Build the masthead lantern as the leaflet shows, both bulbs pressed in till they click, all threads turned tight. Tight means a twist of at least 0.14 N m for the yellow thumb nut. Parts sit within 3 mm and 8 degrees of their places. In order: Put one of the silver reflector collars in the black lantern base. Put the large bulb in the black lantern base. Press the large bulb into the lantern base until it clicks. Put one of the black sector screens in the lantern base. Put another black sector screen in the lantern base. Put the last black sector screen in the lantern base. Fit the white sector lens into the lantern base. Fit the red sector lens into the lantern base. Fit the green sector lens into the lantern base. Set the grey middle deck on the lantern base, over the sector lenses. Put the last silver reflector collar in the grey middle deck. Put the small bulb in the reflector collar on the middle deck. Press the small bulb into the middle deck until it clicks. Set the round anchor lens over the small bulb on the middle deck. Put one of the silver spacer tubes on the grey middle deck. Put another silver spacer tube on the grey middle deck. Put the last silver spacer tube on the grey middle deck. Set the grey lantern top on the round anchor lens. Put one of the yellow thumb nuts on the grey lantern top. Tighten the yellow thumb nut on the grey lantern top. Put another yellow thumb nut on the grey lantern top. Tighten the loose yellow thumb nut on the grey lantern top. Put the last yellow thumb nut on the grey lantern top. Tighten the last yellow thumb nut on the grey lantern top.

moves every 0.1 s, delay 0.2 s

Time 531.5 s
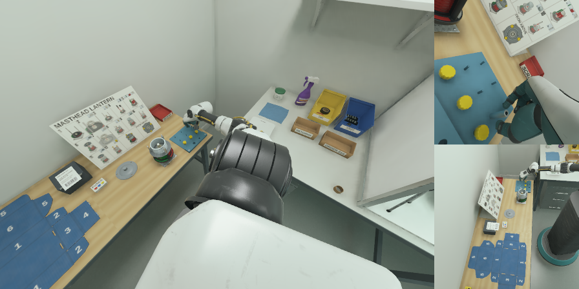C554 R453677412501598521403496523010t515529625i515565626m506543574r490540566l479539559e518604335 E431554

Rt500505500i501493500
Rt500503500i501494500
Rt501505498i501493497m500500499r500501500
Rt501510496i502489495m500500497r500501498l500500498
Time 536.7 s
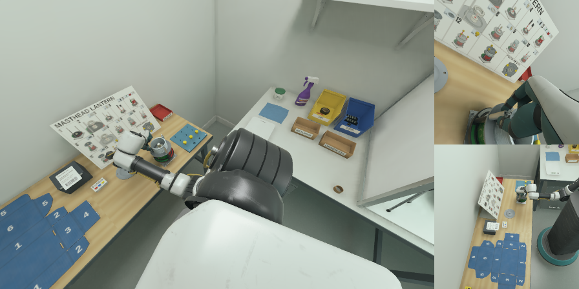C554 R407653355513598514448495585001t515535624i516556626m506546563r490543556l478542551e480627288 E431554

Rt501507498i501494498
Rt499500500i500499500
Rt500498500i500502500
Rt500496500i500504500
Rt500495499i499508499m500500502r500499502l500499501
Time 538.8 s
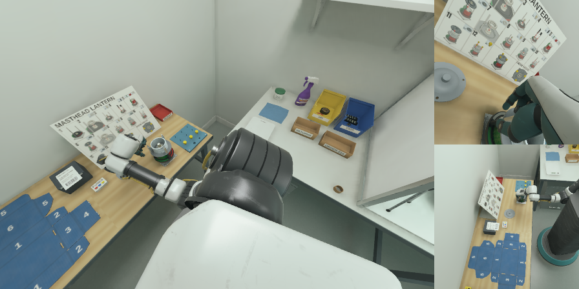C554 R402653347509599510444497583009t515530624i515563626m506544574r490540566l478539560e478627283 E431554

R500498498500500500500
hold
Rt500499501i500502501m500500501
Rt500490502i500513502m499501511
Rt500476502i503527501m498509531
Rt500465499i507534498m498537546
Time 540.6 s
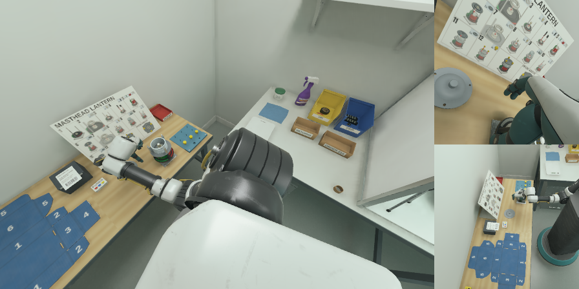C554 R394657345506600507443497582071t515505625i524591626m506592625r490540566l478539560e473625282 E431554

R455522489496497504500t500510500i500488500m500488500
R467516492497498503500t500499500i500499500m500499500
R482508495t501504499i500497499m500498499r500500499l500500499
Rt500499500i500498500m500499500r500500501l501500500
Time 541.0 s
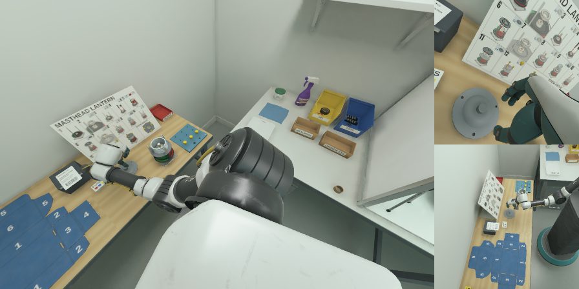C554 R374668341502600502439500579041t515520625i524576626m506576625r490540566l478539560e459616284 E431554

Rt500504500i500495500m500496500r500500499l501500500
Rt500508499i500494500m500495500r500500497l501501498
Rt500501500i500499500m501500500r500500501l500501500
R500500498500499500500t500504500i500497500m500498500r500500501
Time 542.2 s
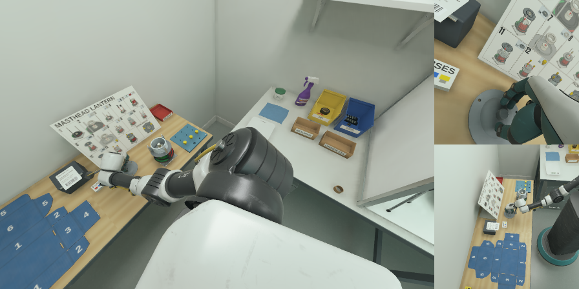C554 R369681340501600500435500576031t515524624i524569625m506570625r490540566l479540559e454611287 E431554

hold
hold
Rt500504500i500494500m500496500
hold
Rt500504500i500494499m500496500
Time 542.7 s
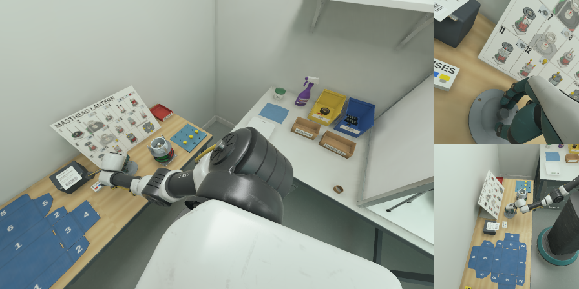C554 R368681340500600500435500576031t515524624i524570626m506570625r490540566l479540559e454612287 E431554

Rt500504500i500494499m500496500
Ri500495500m500496500
Rt500503500m500496500
Rt500504500i500501500m500496500
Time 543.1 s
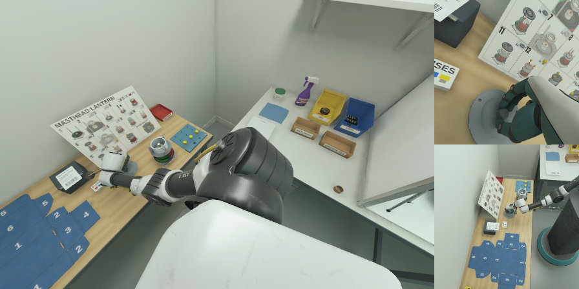C554 R368681340500600500435500576018t515530624i524561625m506564625r490540566l479540559e454612287 E431554

Rt500499500m500496500
Rt500501500i500499500m500501500
Rt501510497i499494499m500497498r500500499
Rt502518494i498491497m500493496r500500497l500500497
Rt501516495m500493497
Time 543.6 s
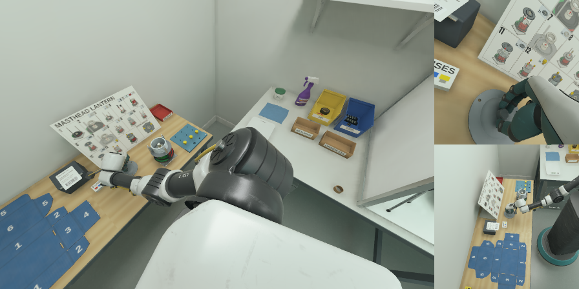C554 R368681340500600500435500576016t515530625i524561625m506561625r490540566l479540559e454612287 E431554

R501497499t501516495i499491497m500493497r500500497
R501488499i499491497r500500497l501501498
R500475499r500500497l501501498
R500458499r500500497l501501498
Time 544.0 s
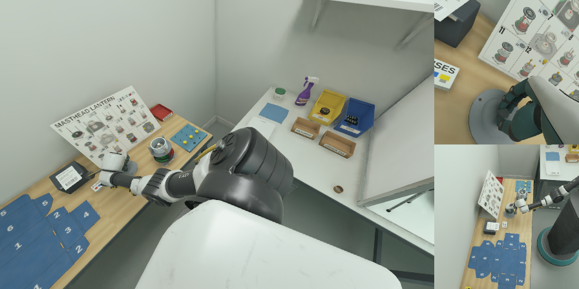C554 R369681340500600500435500576012t515533624i524560625m506560624r490540563l479540556e454612287 E431554

R502445499r500500497l500500498
R508436502t502519494i498490497m499492497l500500498
R517436505t503521492i498489496m499491496r500501498l500500498
R531443512t503523491i497488495m499489495
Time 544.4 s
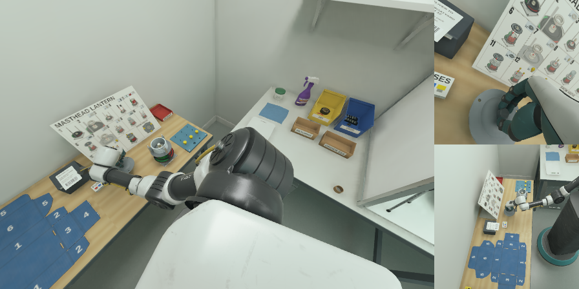C554 R369667340499600500435500576012t515533624i524559625m506560624r490540559l479541554e457614285 E431554

R543450517500501499500r500501499l500501499
R553462522r499501499l500501499
R558470524500502500500i498487495
R562478525
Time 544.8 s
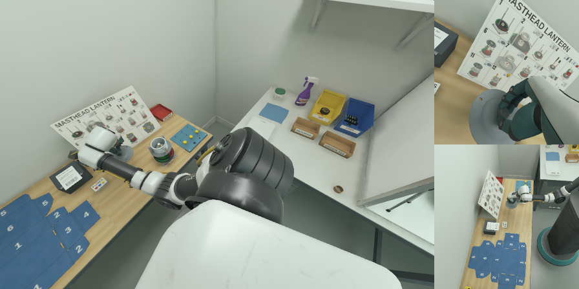C554 R379645344499600500435499576011t515534624i524560625m505560624r491541557l479541552e462618287 E431554

R562483525500501499500r500501499
R559489524500501499500
R552496522
R537507515
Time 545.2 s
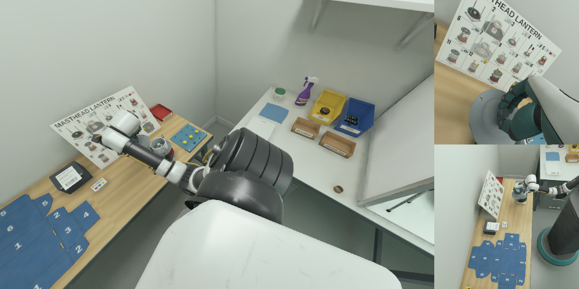C554 R402636354499600500437499577011t515534624i524559625m505560624r490542557l478542551e479624298 E431554

R520515507
R507512501500501499500
R502504499
hold
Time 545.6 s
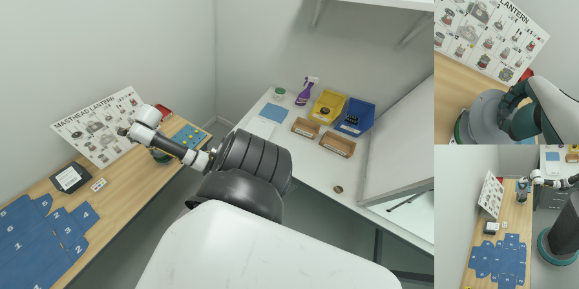C554 R417638360499600500437500578011t515534624i524559625m505560624r490542556l478542551e497624308 E431554

hold
hold
R500499499500499501500
R501499498502496502500
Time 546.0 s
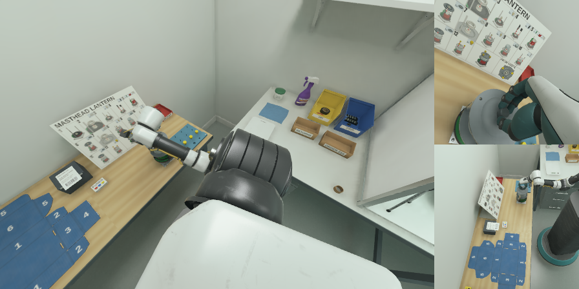C554 R419640361500600500438500578011t515534624i524559625m505560624r490542556l478542551e499625308 E431554

R501500498502496502500
R501501498
R500504499
R500505499
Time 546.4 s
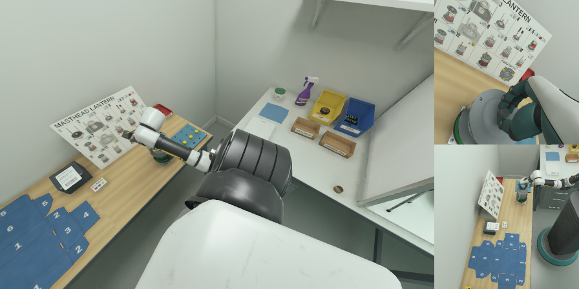C554 R419640361498600502435498576011t515534624i524559625m505560624r490542556l478542551e501625308 E431554

R500505499
R500504499
R500504499t502521491r500501500
R500504499
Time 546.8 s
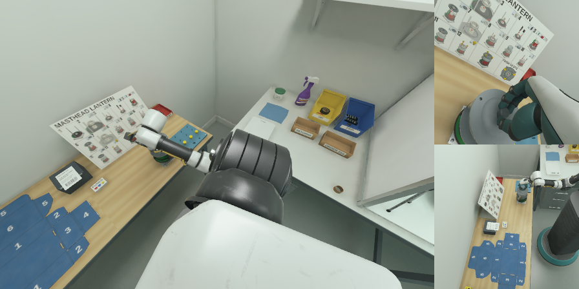C554 R419643361498600502435498576011t515534624i524559625m505560624r490542556l478542551e502625308 E431554

R500504499
R500503498
hold
R501500499
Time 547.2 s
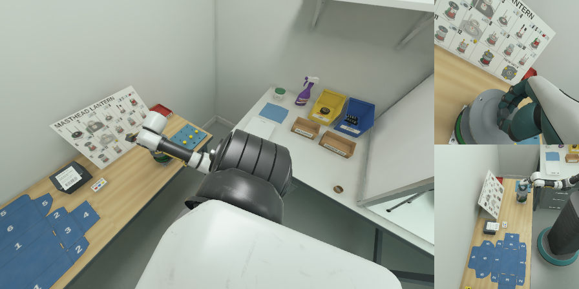C554 R419645361498600502435497576011t515534623i524559625m505560624r490543556l478542551e502625307 E431554

hold
hold
Rt501514495i498491497m500493497
Rt500503499i499498499m500498499
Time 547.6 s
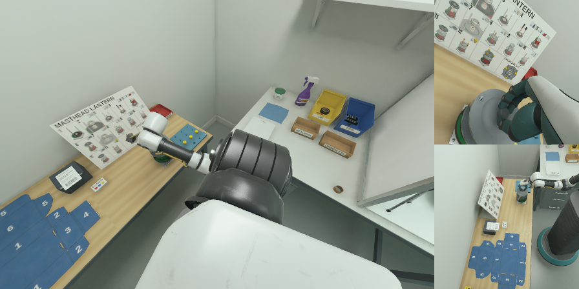C554 R419646361498600502435498576011t515534623i524559625m505560624r490543556l478542551e503626307 E431554

Rt500499500i500502500m500502500
Rt500497500i500504500m500504500
Rt500494500i500507500m500507500r500500501l500500501
Rt500492500i500508500m500508500r500498503l501498503
Rt500495501m501505501r500497504l501498505
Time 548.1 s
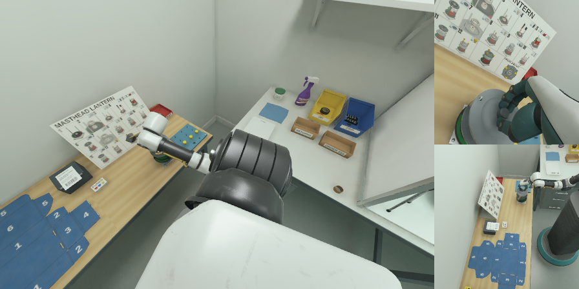C554 R419645361498600502435498576016t515531623i524562625m505562624r490543556l478542551e503626307 E431554

Ri500502500r500497504l500499503
Rr500499506l500500502
Rl500500502
R500495499500499500500
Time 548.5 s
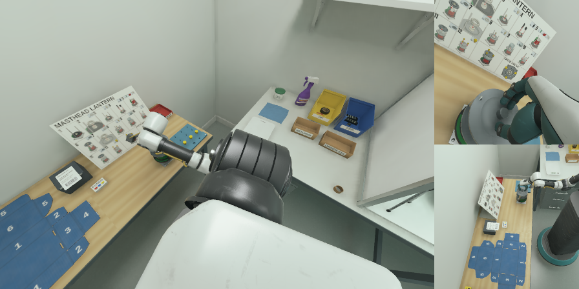C554 R419645361498600502435498576030t515525624i524570625m506569625r490540561l479540555e503626307 E431554

R502485501500498500500l500500502
R506477505500494500500r500500501l500500502
R514479513500487500500
R523490519500479499500
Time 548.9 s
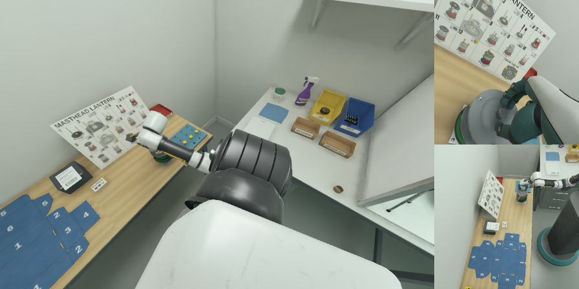C554 R419644361498600502434498575030t515525624i524569625m506569625r490540565l478540557e503625308 E431554

R528502523499474499500l501499501
R530512524499472500500
R530518525499471500500
R529524524499472500500
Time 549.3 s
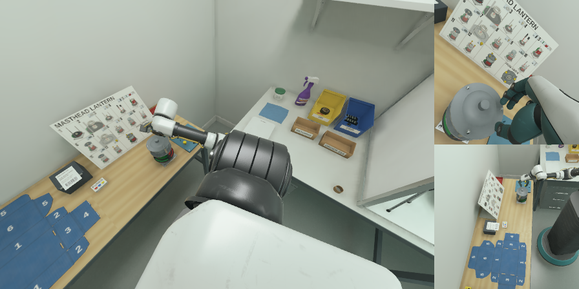C554 R427640368499600501417499556030t515525624i524569625m506569625r490540566l478539559e521612327 E431554

R527528524500473500500
R525536523500476500500
R522545520500479500500
R515547513500485500500
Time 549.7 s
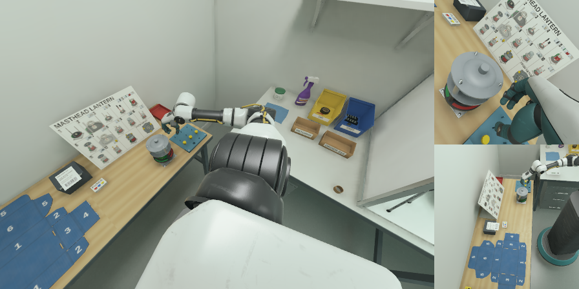C554 R438649377500600500402500521030t515525624i524569625m506569625r490540566l479539560e534591339 E431554

R508540505500491500500
R502525500
R500510499
hold
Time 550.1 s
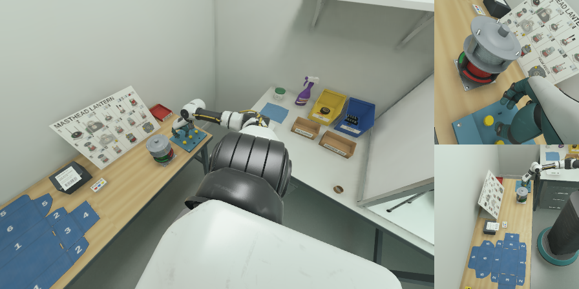C554 R445667384500600499400500499030t515525624i524569625m506569625r490540566l479539560e528599336 E431554

hold
R500500499
R500509499
R500520499
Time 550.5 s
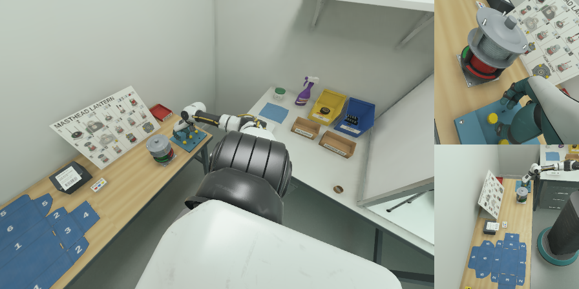C554 R445670384500600499400500498030t515525624i524569625m506569625r490540566l479539560e527601335 E431554

R500526499
R500524499
R499514499
hold
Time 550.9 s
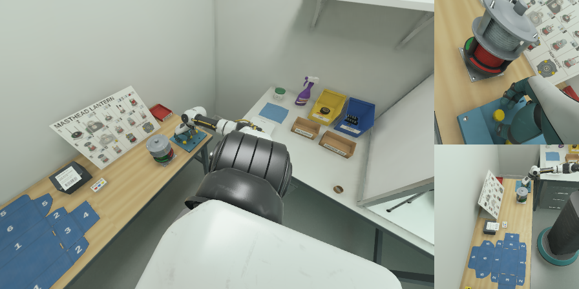C554 R445678384500600499400500498030t515525624i524569625m506569625r490540566l479539560e523605332 E431554

R500499499
hold
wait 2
Rt500505500i499496500m500495500
hold
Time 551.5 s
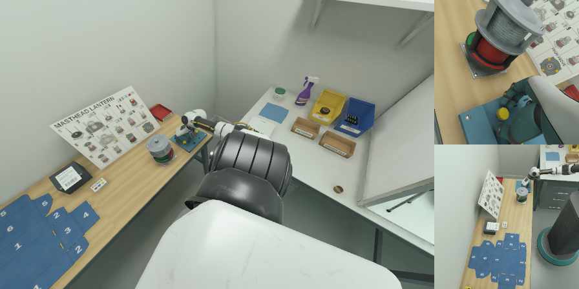C554 R445681384500600499400500498030t515525624i524569625m506569625r490540566l479539560e520607331 E431554

Rt500505500i500496500m500495500
Rt500504500i500496500m500495500
Rt500504500i500496500m500495500
Rt499500500i500496500m500495500
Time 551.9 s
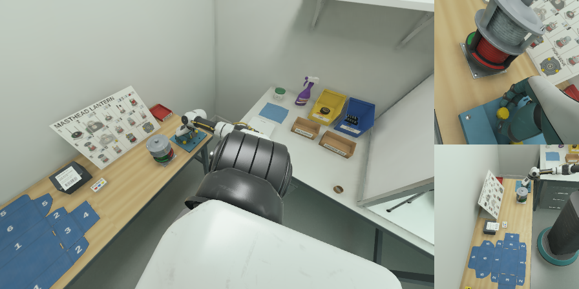C554 R445681384500600499400500498020t515530624i524565625m506564625r490540566l479539560e521607331 E431554

Rt500503499i500499500m500499499
Rt501509497i499498499m500497498r500501498l500500499
Rt501516495i499496498m500496497r500500497l500500497
Ri499494498m500494497r500500497l501500497
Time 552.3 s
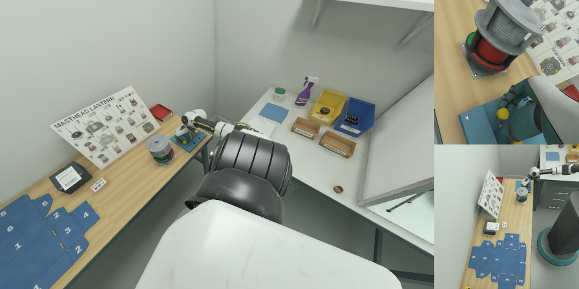C554 R445681384500600499400500498017t515530625i524562625m506561625r490540566l479539560e521607331 E431554

R500497498r500500497
R500488499r500500497l501501497
R500475499r500500497
R498457499500498500500r500500497l500500498
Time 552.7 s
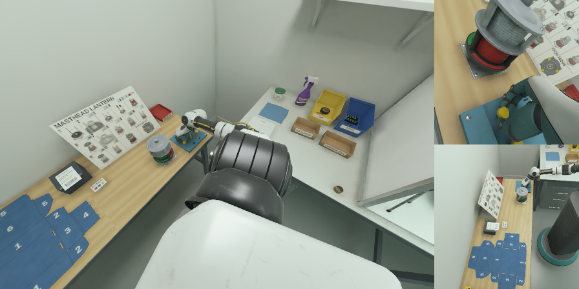C554 R445681384500600499400500498014t515532624i524563625m507561625r490540562l479539556e521607331 E431554

R494445497500495500500r500500497l500500498
R486438492500487500500
R477439487500478500500
R468449484500469500500r499501499l500501499
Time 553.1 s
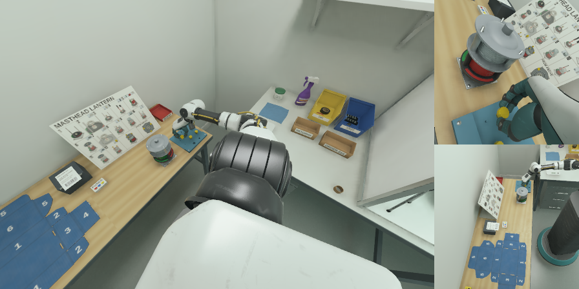C554 R444664384500600500400500494014t515533624i524563625m507561625r491540558l479540553e527599336 E431554

R462461482500463500500
R460472481500462500500
R462477481500464500500r500501499l500501499
R472487484500473499500
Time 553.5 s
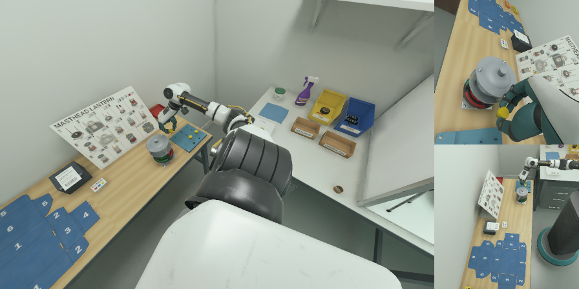C554 R431645378500600500412500453014t515533624i524563625m507561625r490541557l479541552e515597340 E431554

R483496489500483499500
R494501495500492499500r500502499
hold
R502499499
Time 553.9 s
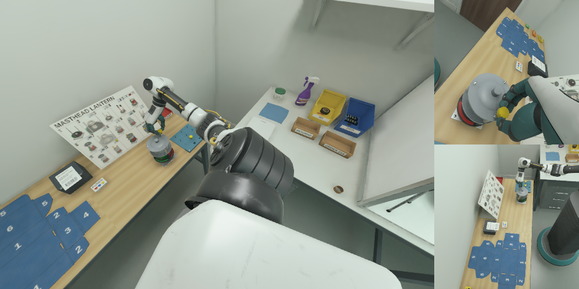C554 R422642373500600500432500426014t515533624i524563625m507561625r490541556l478541551e492600337 E431554

hold
R500498498500500500500
R500498499499500500500
R500499501497500500500
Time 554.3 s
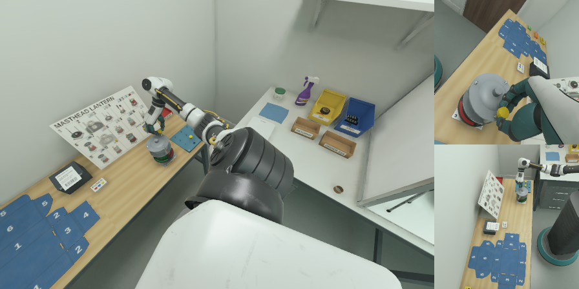C554 R421642373500600500433500425014t515533624i524563625m507561625r490543556l478542551e489600336 E431554

R501500501496500500500
R501501500
R501503499
R501504498
